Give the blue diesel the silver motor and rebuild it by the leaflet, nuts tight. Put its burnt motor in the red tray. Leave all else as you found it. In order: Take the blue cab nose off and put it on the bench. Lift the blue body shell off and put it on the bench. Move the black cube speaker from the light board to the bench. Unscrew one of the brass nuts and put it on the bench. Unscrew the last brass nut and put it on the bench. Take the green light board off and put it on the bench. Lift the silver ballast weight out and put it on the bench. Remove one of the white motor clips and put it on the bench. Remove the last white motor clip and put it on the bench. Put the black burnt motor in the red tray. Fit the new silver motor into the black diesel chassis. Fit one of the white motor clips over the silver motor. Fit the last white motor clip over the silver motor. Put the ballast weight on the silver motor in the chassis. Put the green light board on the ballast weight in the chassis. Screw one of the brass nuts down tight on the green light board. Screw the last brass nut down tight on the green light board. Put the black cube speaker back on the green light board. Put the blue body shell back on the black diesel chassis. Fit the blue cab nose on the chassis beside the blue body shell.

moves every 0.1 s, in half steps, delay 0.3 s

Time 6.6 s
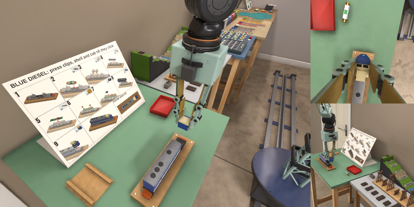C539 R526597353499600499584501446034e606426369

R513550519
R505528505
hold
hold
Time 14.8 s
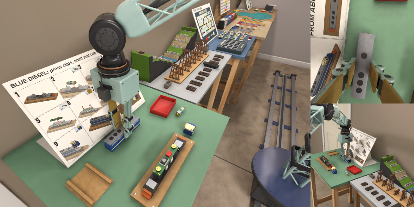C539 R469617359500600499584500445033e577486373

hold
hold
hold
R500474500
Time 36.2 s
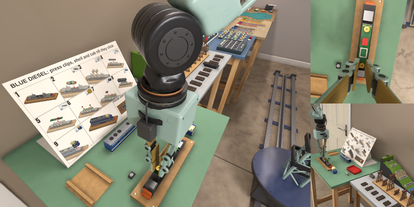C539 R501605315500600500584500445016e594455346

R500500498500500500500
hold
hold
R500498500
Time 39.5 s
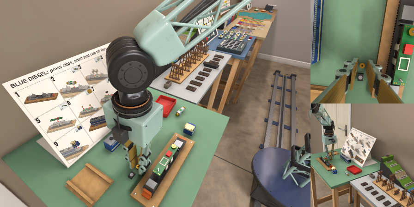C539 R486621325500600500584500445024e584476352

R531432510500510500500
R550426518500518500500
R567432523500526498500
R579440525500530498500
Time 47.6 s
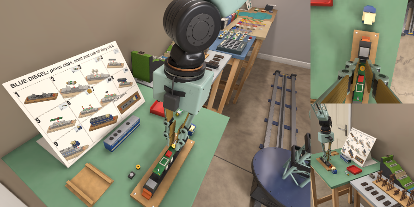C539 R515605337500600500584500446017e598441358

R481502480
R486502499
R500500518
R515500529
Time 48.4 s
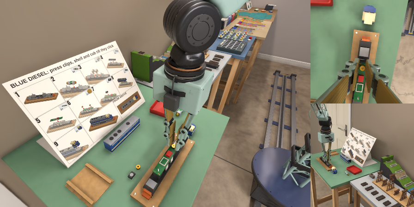C539 R515606337500600500584500446017e598441358

R481500480
R486500499
R500500518
R515500527
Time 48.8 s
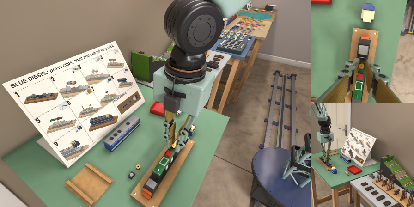C539 R514605334500600500584500445017e598441357

R519500520
R514500503
R500500482
R485500471
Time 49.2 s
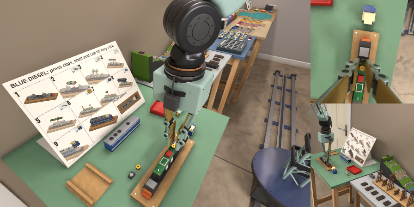C539 R515605337500600500584500446016e598441358

R481500480
R486502499
R500500518
R515500527
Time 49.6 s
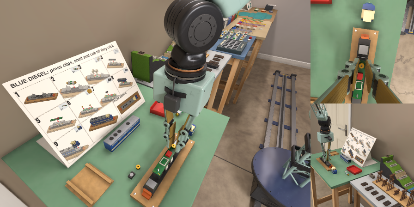C539 R514605334500600500584500445017e598441357

R519500520
R512500502
R500500482
R485500471
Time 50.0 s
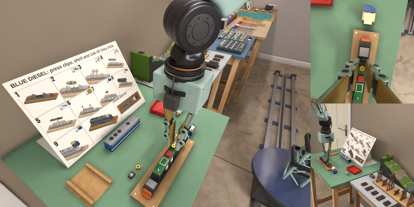C539 R515605337500600500584500446016e598441358

R481500480
R484500497
R491500504
hold
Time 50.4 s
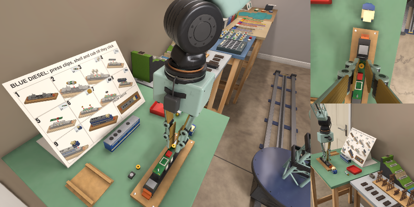C539 R514605334500600500584500445017e598441357

hold
R507500518
R515500529
R518500522
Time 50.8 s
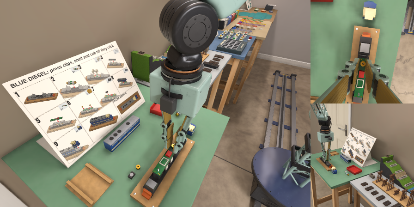C539 R513605333501600500584499446017e597443357

R512500500
R500500482
R487500473
R483502482
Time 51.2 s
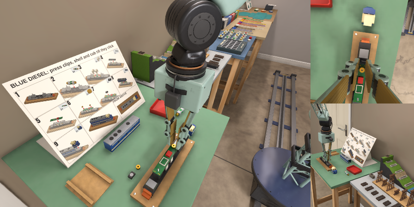C539 R516605337500600499584500445016e598440359

R486500499
R500500518
R515500527
R519500520
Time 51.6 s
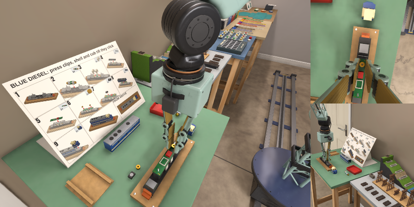C539 R513605333500600500584500445016e598442357

R512500500
R500500482
R485500473
R481502480
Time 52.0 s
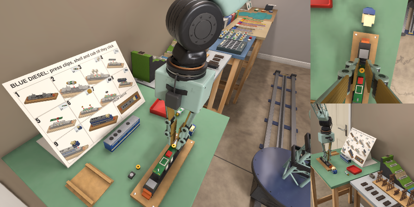C539 R516605337500600500584500445016e599440359

R486502499
R500500518
R515500529
R519500520
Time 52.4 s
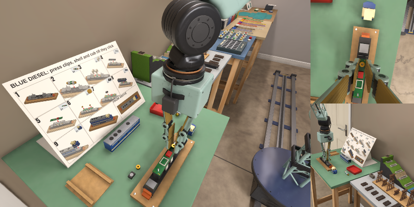C539 R513605333500600500584500445016e598442356

R512498500
R500500480
R485500473
R481502482
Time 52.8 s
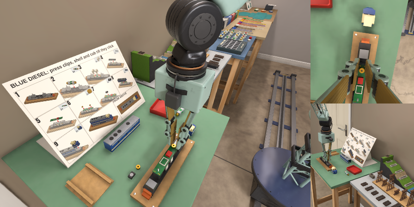C539 R516605337500600500584500445016e599440359

R486502499
R500500518
R515500527
R519498520
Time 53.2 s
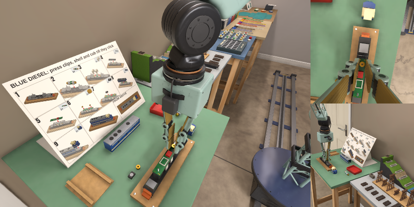C539 R513605333500600500584500445016e598442356

R514498503
R503500484
R490502478
R487502483
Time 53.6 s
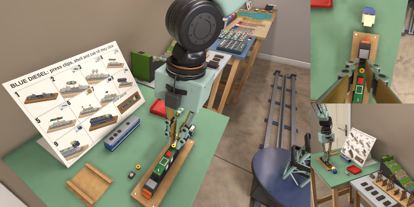C539 R516605337500600500584500445016e599440359

R491502494
R496500501
hold
hold
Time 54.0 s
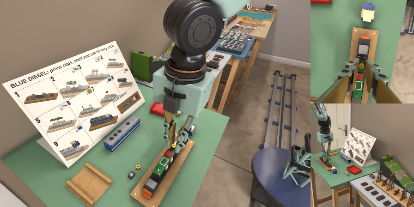C539 R514606334500600500584500445016e598441357

R500500500500500500491
hold
hold
hold
hold
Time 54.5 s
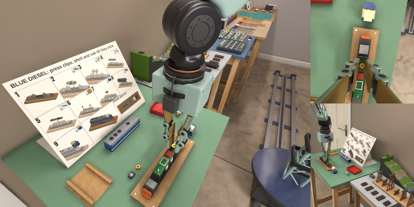C539 R514605334500600500584500446016e598442357

hold
hold
R500498500
R500494500
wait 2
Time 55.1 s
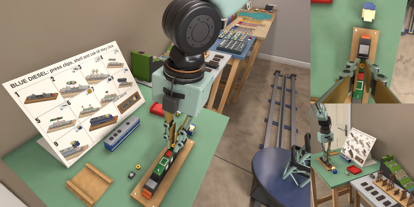C539 R514605334500600500584500446012e598442357

hold
R498476502
R489460506
R465480524
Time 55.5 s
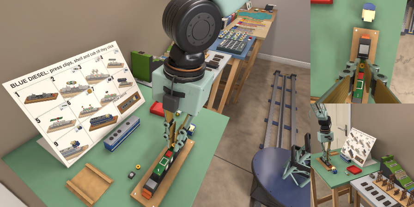C539 R514605334500600500584500446012e598441357

R437528541
R430568543
R444580536
R463576523
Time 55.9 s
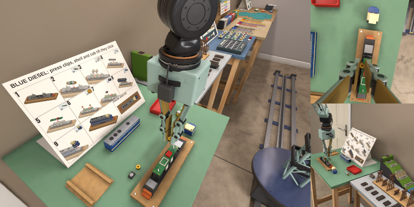C539 R509600337500600500584500446012e599440359

R481560513
R495532505
hold
R500500500
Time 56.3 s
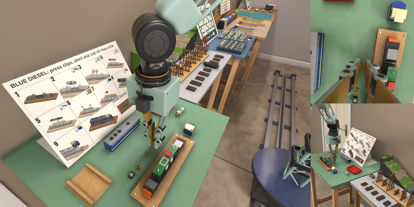C539 R498616344502600500584498446012e588457363

hold
hold
hold
R500508500
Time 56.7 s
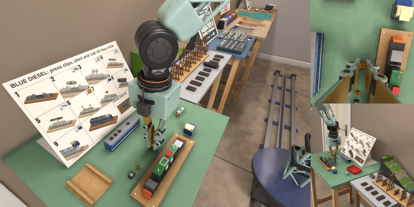C539 R498618344500600500584500446012e588459363

R500516500
R500516500
R500508500
R500504500
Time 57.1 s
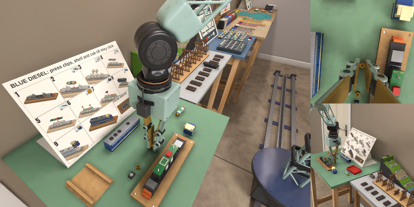C539 R498619344500600500584500446012e587460363

R500504500500500500512
hold
hold
hold
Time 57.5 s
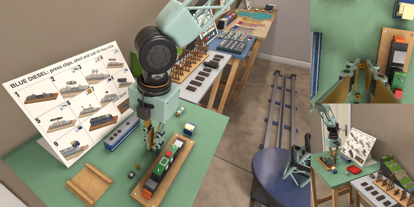C539 R498621344500600500584500446012e587461363

hold
hold
hold
hold
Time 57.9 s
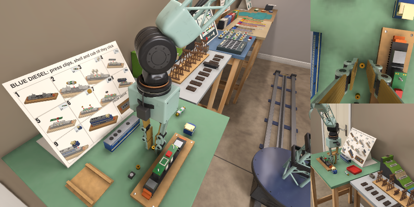C539 R498621344500600500584500446024e587461363

R502478498
R505452493500500500503
R517424477500500502503
R528416461500500500503
R539424444
R543442437
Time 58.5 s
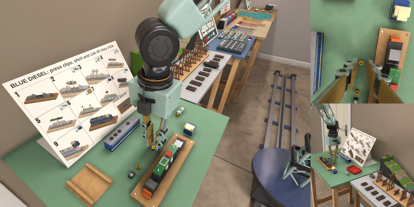C539 R499614343500600500584500445027e588458363

R537478444
R526504462
R514516482
hold
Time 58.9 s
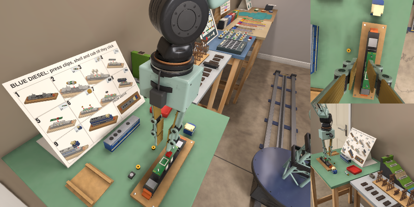C539 R507600331498600500584501446027e597443357

hold
hold
hold
hold
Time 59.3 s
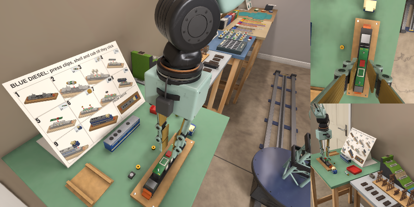C539 R510601328499600500584501446027e598443353

R500516500
R500528498
R500526498
R500510500
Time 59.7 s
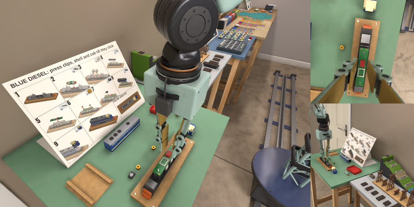C539 R510602328500600500584500446027e598443354

R500500500
R500502500500500500482
hold
hold
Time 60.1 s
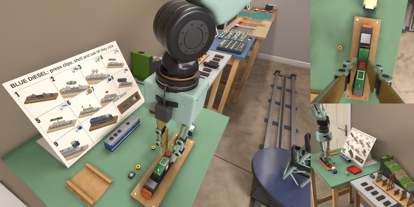C539 R510606328500600500584500446027e596446353

hold
hold
hold
R500500500500500500495
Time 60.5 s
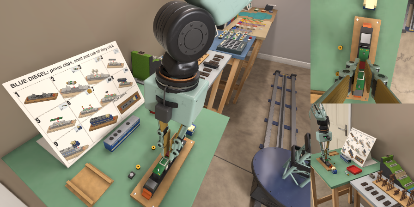C539 R510606328500600500584500446013e596446353

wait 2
R500480502
R500464508
R501464537
R501486567
R502508586
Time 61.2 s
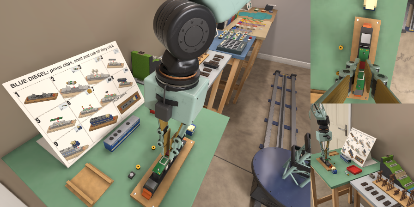C539 R509604328500600500584500446013e597445353

R505518589
R504532586
R504540584
R504548576
